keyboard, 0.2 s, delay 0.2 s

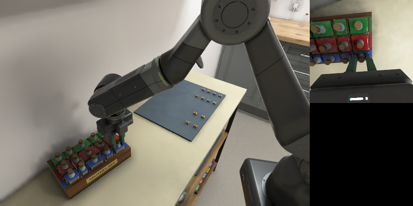R -110 552 485, 0 100 0, 71 0 70, 25. Base. Camera 638, 2 61 79, 100 -4 0

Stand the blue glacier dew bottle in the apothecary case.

> d1 r31 s1
